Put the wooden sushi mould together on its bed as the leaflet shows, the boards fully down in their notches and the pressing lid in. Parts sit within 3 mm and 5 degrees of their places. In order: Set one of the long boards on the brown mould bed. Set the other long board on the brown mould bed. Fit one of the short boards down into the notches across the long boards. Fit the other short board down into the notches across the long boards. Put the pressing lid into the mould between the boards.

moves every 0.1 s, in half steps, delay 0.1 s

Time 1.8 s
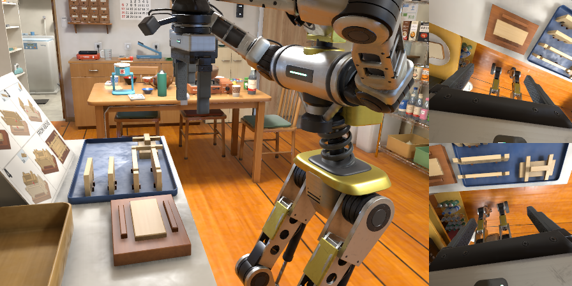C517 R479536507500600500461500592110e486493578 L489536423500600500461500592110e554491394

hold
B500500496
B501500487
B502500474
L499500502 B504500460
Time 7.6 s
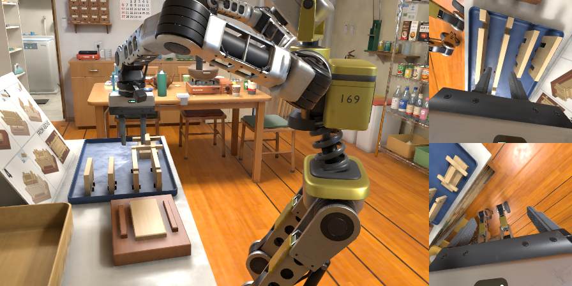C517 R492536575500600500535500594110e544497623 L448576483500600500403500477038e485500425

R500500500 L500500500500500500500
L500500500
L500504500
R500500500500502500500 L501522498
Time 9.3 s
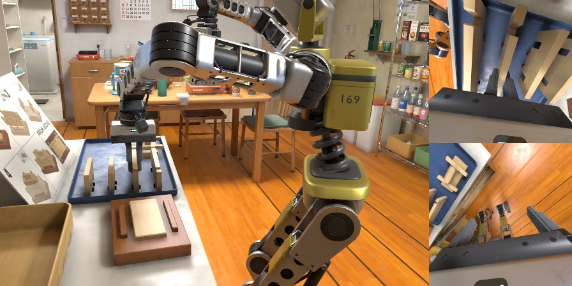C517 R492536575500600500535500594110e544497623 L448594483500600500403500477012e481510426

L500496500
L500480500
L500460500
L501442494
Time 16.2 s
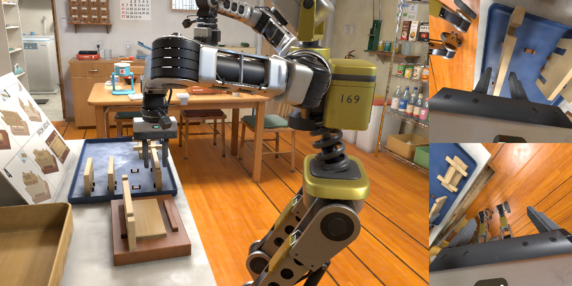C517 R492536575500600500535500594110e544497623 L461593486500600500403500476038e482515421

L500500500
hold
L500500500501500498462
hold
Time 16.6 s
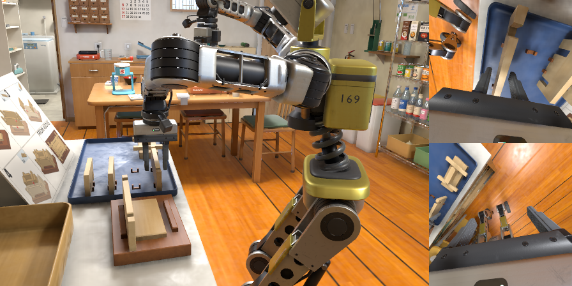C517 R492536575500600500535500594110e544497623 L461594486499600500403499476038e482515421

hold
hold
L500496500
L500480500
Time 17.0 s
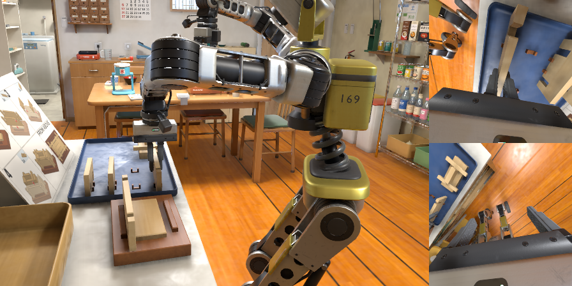C517 R492536575500600500535500594110e544497623 L461594486500600500403500476011e482516421

L500458500
L503440495
L503428484
L508426460e533468460
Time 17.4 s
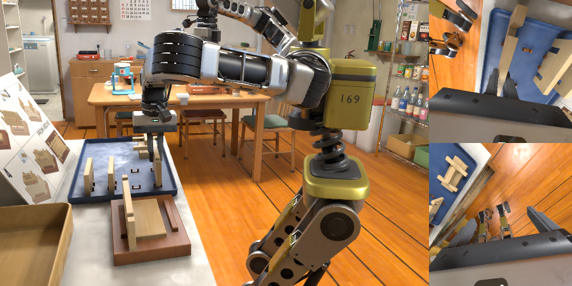C517 R492536575500600500535500594110e544497623 L462586485500600500403500476012e483512419

L515434436
L518452416500498500500
L520470403
L521484397498498499500
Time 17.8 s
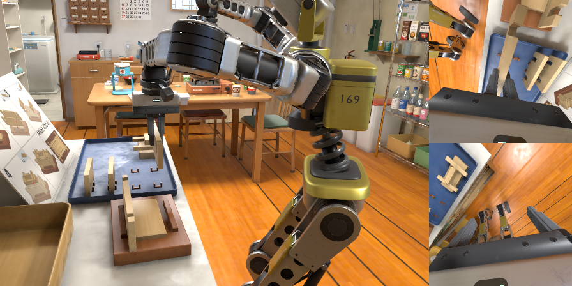C517 R492536575500600500535500594110e544497623 L464572472500600501403500476012e493508406

L523492398
L524498396498496499500
L522504395
L521512397498498499500
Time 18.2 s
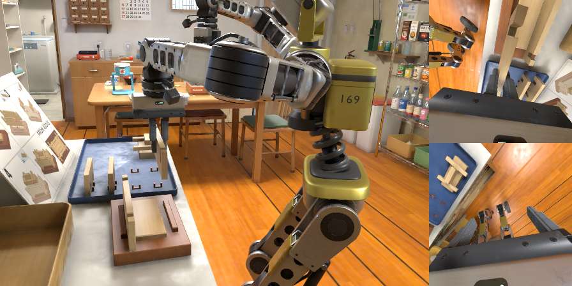C517 R492536575500600500535500594110e544497623 L469569450500600501403500474012e510516390

L521520401498498499500
L518532416
L514544434498498499500
L507548459
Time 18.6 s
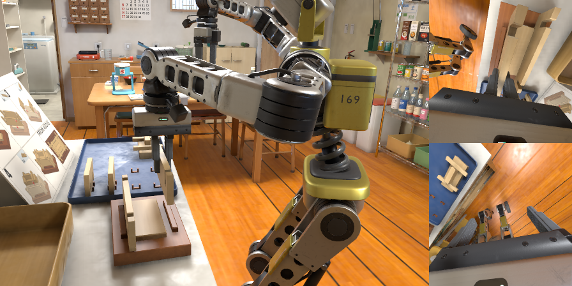C517 R492536575500600500535500594110e544497623 L474573429500600501404500473012e527528381

L502542481
L501526494
L501508498
hold
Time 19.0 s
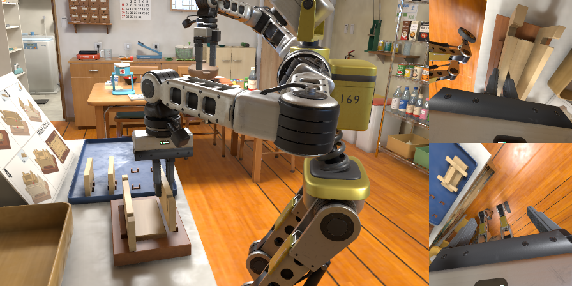C517 R492536575500600500535500594110e544497623 L475582423501600500404501472012e532531380

hold
L500508500
L500516500
L500516500
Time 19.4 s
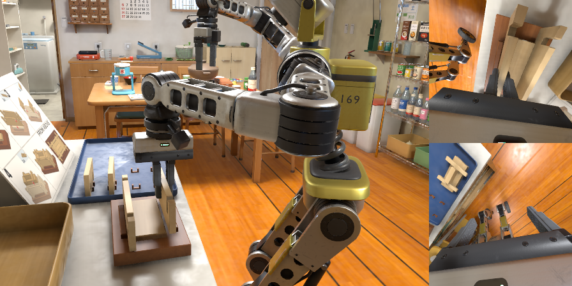C517 R492536575500600500535500594110e544497623 L475583423500600500404500472012e533531380

L500516500
L500516500
L500514500
L500512500499500502500
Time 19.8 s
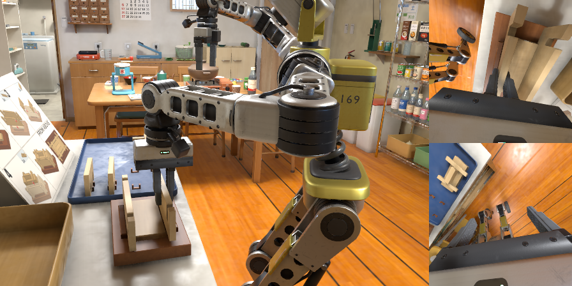C517 R492536575500600500535500594110e544497623 L475587423500600500404500472012e533531380

L500510500
L500506500
L500504500
hold
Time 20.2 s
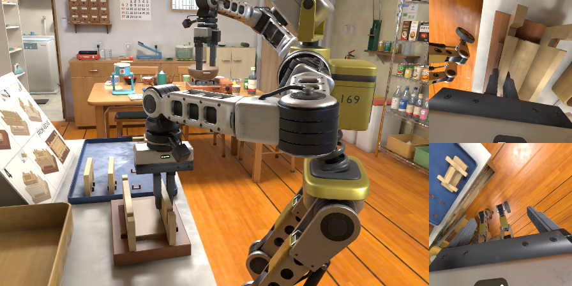C517 R492536575500600500535500594110e544497623 L475589423500600500404500472012e533531380

hold
L500500500500500500526
hold
hold
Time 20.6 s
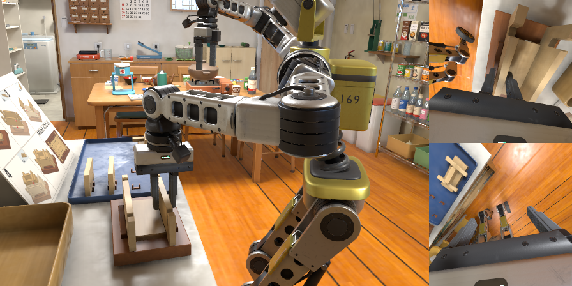C517 R492536575500600500535500594110e544497623 L475589423500600500404500472036e533531380

hold
L500498500
L500480500
L499458502
L494442508
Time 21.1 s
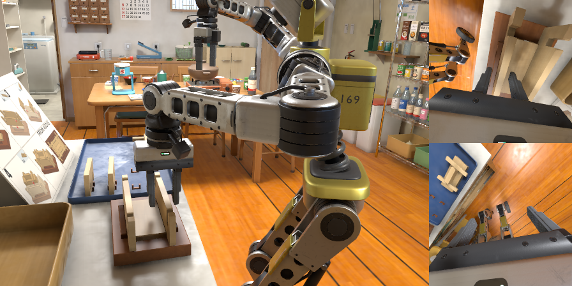C517 R492536575500600500535500594110e544497623 L475586423499600500404500472038e533531380

L485438517
L465454541
L445474567499502497500e414446532
L436490578e404440543
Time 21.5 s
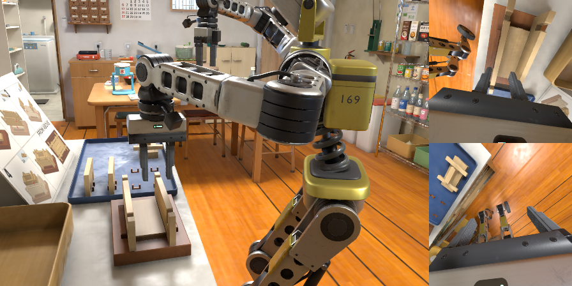C517 R492536575500600500535500594110e544497623 L470575430500600500404500472038e526527381

L434498577499502502500e410446552
L436506578e416456559
L435506580502502501500
L435508580502504501500
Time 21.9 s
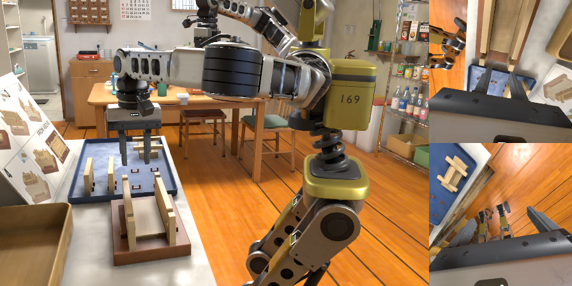C517 R492536575500600500535500594110e544497623 L455574447500600499404500474038e506515393

L436508578
L441506572502502501500
L446506565502502501500
L456506554
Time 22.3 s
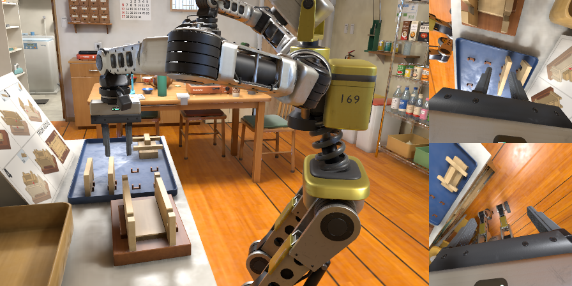C517 R492536575500600500535500594110e544497623 L442576464500600500403500476038e490511409

L467504540
L481502520
hold
L500500500500502500500
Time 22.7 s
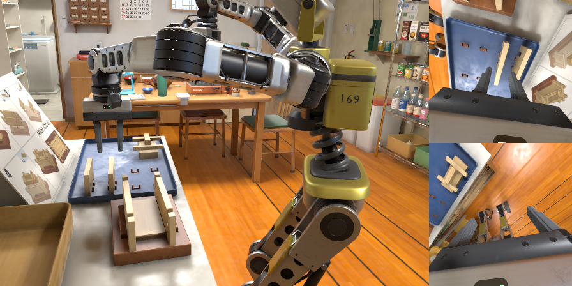C517 R492536575500600500535500594110e544497623 L436576471500600500403500476038e484511418

hold
hold
L500524500e499502502
L498548499
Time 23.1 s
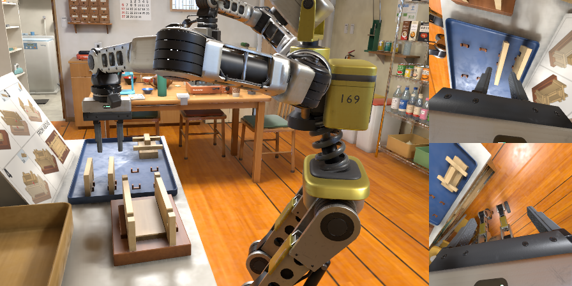C517 R492536575500600500535500594110e544497623 L436577471500600500403500477038e484511418

L497560501
L497562501
L500554500
L500540500
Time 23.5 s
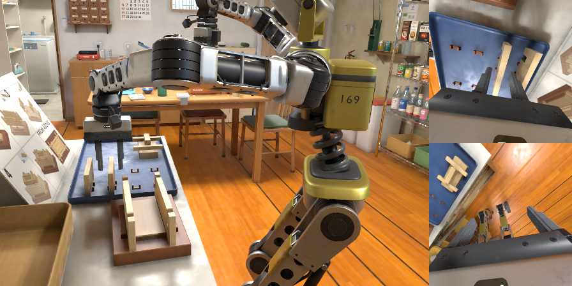C517 R492536575500600500535500594110e544497623 L435590471500600500403500477038e482516419

L500522500
hold
hold
hold
L500498500500500500462
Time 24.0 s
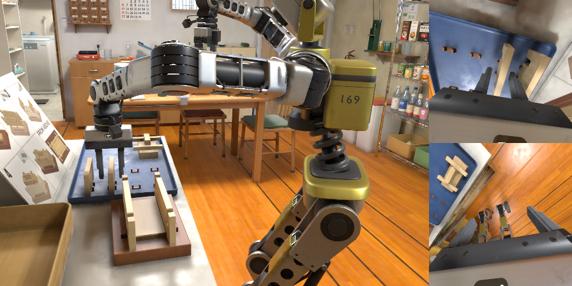C517 R492536575500600500535500594110e544497623 L435594471500600500403500477038e482518420

hold
hold
hold
L500490500
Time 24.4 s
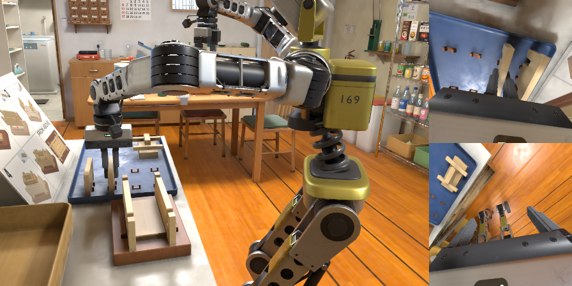C517 R492536575500600500535500594110e544497623 L435594471500600500403500477011e482518420

L500470500
L502448496
L505430489
L511426477500506500500
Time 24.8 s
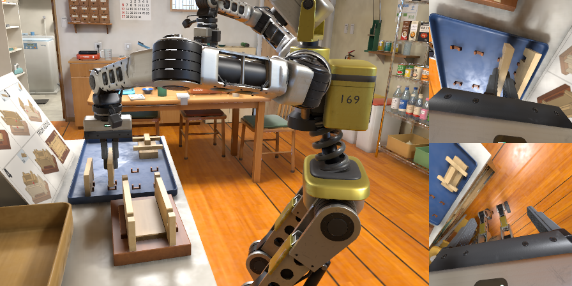C517 R492536575500600500535500594110e544497623 L436586470500600500403500477011e483516419

L521436461500518500500e530472461
L526452450500528500500
L527468449498534499500
L527480449498536499500
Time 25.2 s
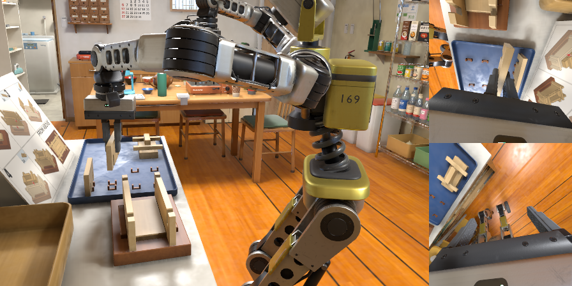C517 R492536575500600500535500594110e544497623 L440573461499600500400499492011e489510411

L525486448500536500500
L528490447501536498500
L528494447498536499500
L528498447498536499500
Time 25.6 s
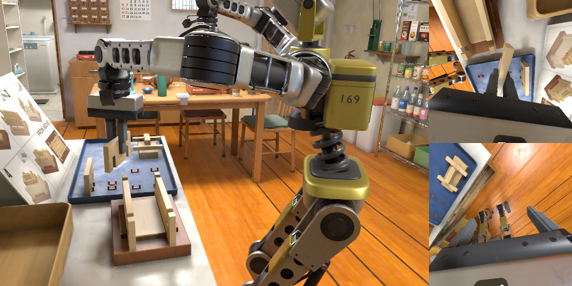C517 R492536575500600500535500594110e544497623 L446570450500600500402500520011e497512400

L527498449498536499500
L528498447500536500500
L528500447500538500500
L528502447498538499500
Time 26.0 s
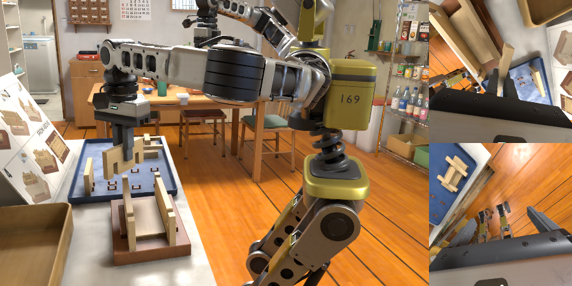C517 R492536575500600500535500594110e544497623 L453569438499600500412499547011e506516392

L526500446498536499500
L528498447500536500500
L528500447500536500500
L528502447498538499500
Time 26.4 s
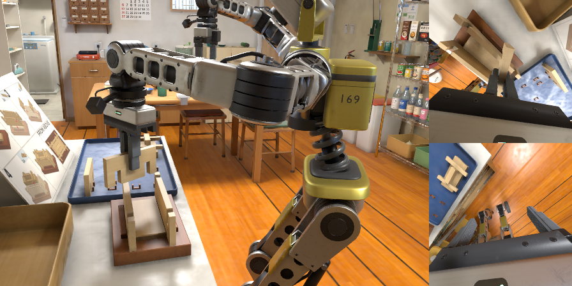C517 R492536575500600500535500594110e544497623 L459569426499600500429499570011e517521385

L528500447498538499500
L528500447498536499500
L527502449500536500500
L527502449500534500500
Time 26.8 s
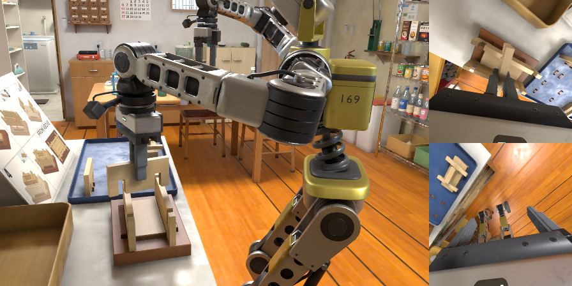C517 R492536575500600500535500594110e544497623 L465570415499600500451500587011e527527381

L525502452498532499500
L524504456498524499500
L521508457498514499500e530526497
L516508468
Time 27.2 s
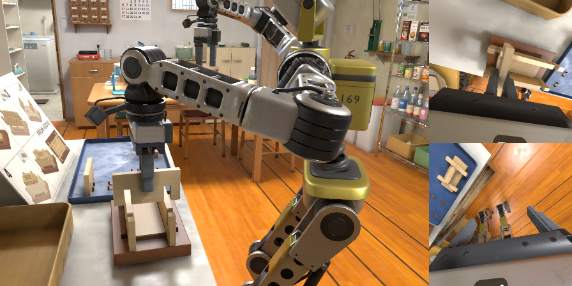C517 R492536575500600500535500594110e544497623 L471571404499600500471500596011e536532379

hold
hold
hold
L500500500
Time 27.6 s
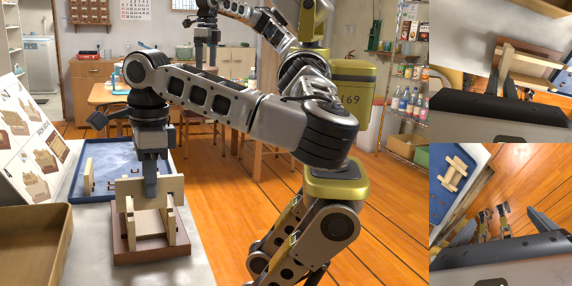C517 R492536575500600500535500594110e544497623 L472571401499600499472500596011e538535379

L500502500
L499508502
L498514504501500498500
L499518502
L499520502
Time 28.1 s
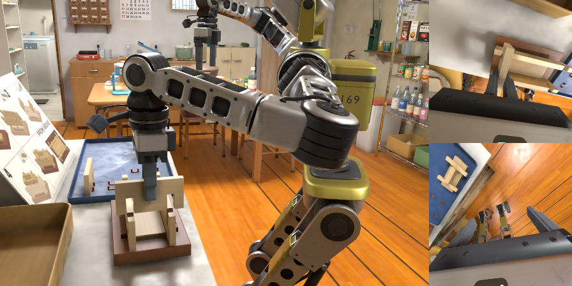C517 R492536575500600500535500594110e544497623 L472573402500600500472500596011e538535379

L502522501
L500522500
L500524500
L500522500
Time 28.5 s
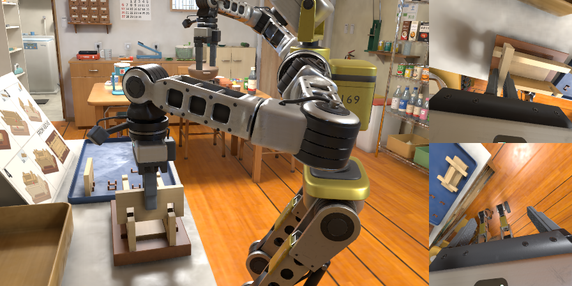C517 R492536575500600500535500594110e544497623 L472578402500600500472500596011e539535379

L500518500
L500516500
L500518500
L500520500
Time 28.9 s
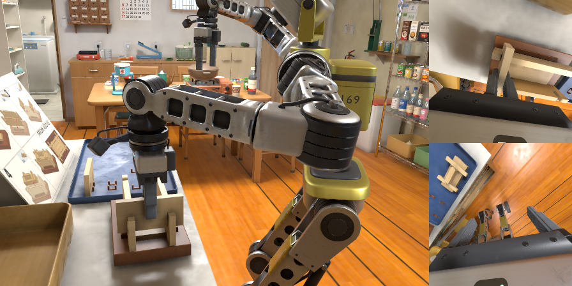C517 R492536575500600500535500594110e544497623 L472582402500600500472500596011e540535379

L500520500
L500520500
L500518500
L500514500
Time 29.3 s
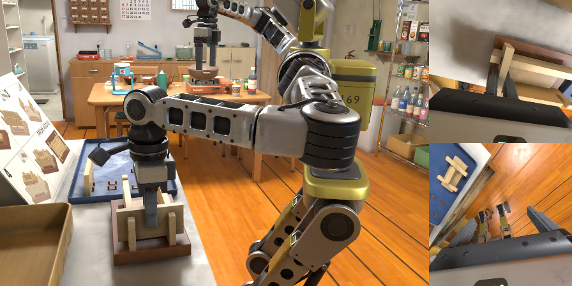C517 R492536575500600500535500594110e544497623 L472587402500600500472500596011e540535379

L500510500
L500506500
hold
hold
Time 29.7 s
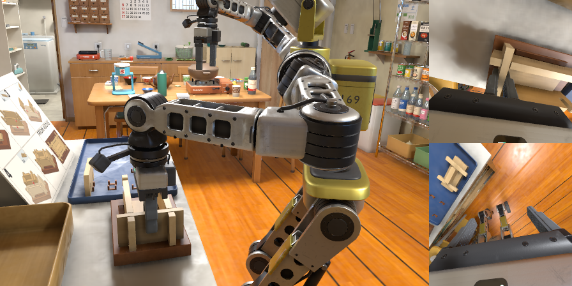C517 R492536575500600500535500594110e544497623 L472589402500600500472500596011e540535379

L500500500
hold
hold
hold
L500500500500500500527
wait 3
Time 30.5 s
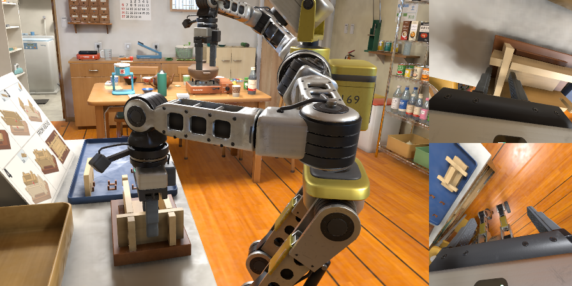C517 R492536575500600500535500594110e544497623 L472589402500600500472500596038e540535379

L500492500
L500474500
L497454505
L489438514500498500500
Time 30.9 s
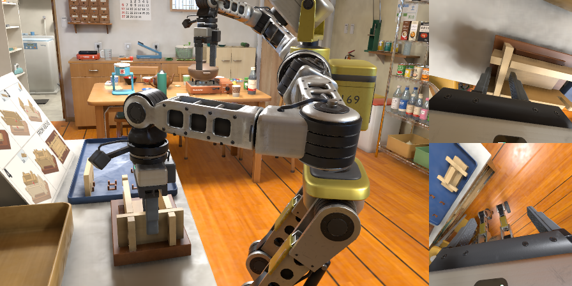C517 R492536575500600500535500594110e544497623 L472586402500600500472500596038e540535379

L477440529500490500500
L468462544500476500500
L461482554500466500500
L458494555500462500500
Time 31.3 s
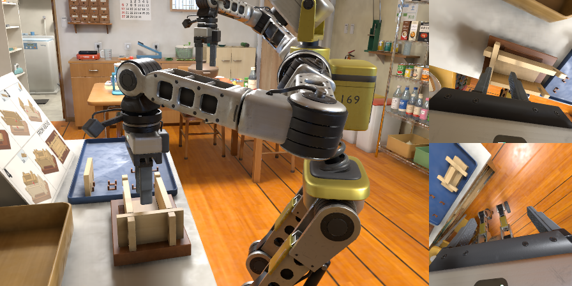C517 R492536575500600500535500594110e544497623 L467575408500600500463500593038e533531380

L459500553502462501500
L461502554502464501500
L461502554500464500500
L458502555500462500500e444472529
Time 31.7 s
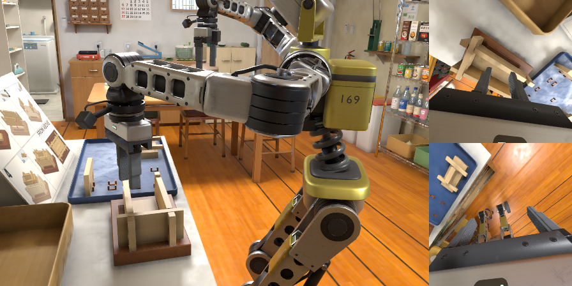C517 R492536575500600500535500594110e544497623 L458574420500600500438500579038e520524384

L459502553502462501500e448472530
L459502553502462501500e451474532
L461502554500462500500
L460502556499462502500
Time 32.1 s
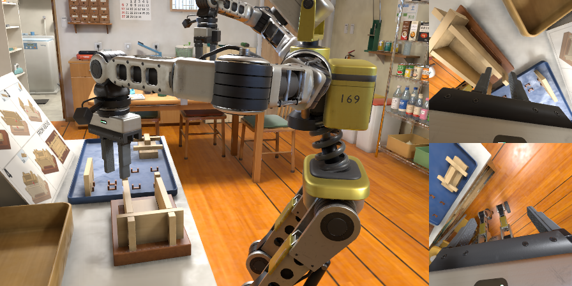C517 R492536575500600500535500594110e544497623 L449575432500600500418500557038e508518391

L458502555501464503500
L459502553502464501500
L461502554500462500500
L461504554500462500500
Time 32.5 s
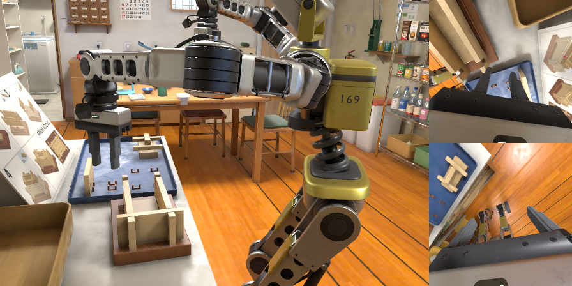C517 R492536575500600500535500594110e544497623 L440575444500600500405500532038e497515400

L461502554502464501500
L459502553501464503500
L460502552499464502500
L463504549500466500500
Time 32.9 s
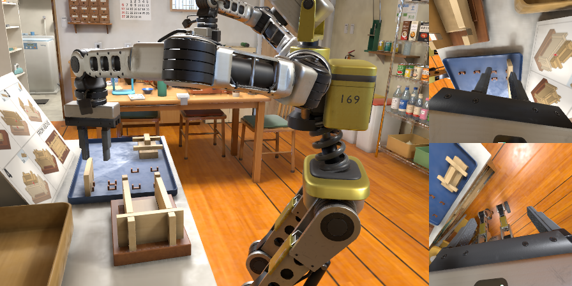C517 R492536575500600500535500594110e544497623 L431576456500600500400500503038e487514412

L468502544502470501500
L473502538502476501500
L479500530499484502500
L489502514499492502500
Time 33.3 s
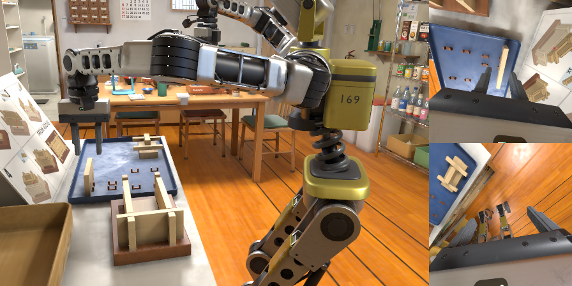C517 R492536575500600500535500594110e544497623 L423576466500600500402500480038e481514423

hold
L501500498
hold
L500508500
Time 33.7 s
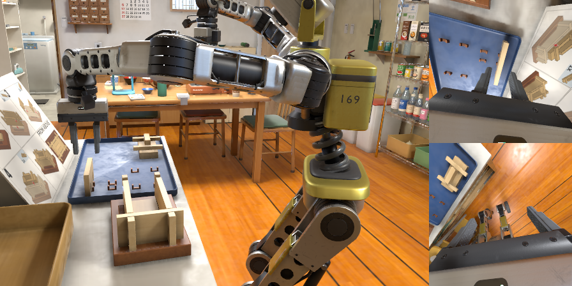C517 R492536575500600500535500594110e544497623 L422577468500600500403500477038e480514425

L500528500e496508503
L500550500e496514505
L500562500
L500562500
